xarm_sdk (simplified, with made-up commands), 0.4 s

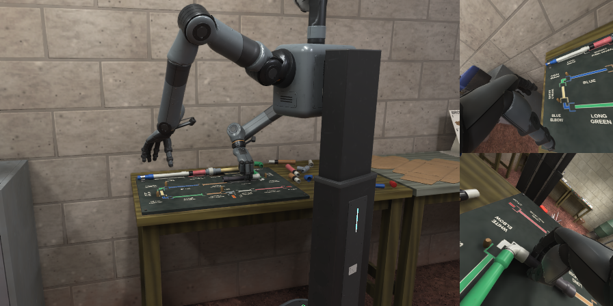R 409 8 31, 0 -1 -100, -94 34 0, 22, tips 16 24 124, 25 62 125, 6 62 125, -14 42 57. L 386 452 180, 0 1 -100, -99 -13 0, 96, tips 17 13 122, 29 -106 123, 6 -107 125, -18 -107 121. Base. Camera -896 1115 543, 77 -60 -23, -61 -79 0
right.set_servo_cartesian([409.3, 7.6, 30.8, -180.0, -0.9, -110.0])
right.set_gripper_position(192)
right.move_thumb(16.2, 24.0, 123.6)
right.move_index(24.9, 62.3, 124.8)
right.move_middle(5.6, 62.1, 124.8)
right.move_ring(-13.5, 42.5, 56.9)
left.set_servo_cartesian([385.7, 452.4, 180.0, -179.9, 0.3, -82.3])
left.set_gripper_position(850)
left.move_thumb(16.9, 12.7, 122.0)
left.move_index(29.1, -106.0, 123.5)
left.move_middle(5.6, -106.9, 124.6)
left.move_ring(-18.0, -107.0, 121.0)
base.move(0.0, 0.0, 0.0)

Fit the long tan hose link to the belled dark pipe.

right.set_servo_cartesian([416.1, -16.9, 71.2, -181.4, -0.7, -100.1])
right.set_gripper_position(481)
right.move_thumb(16.9, 11.3, 123.7)
right.move_index(26.3, 81.9, 124.8)
right.move_middle(5.6, 81.6, 124.8)
right.move_ring(-13.3, 40.3, 66.1)
left.set_servo_cartesian([385.6, 452.4, 180.1, -179.9, 0.3, -82.3])
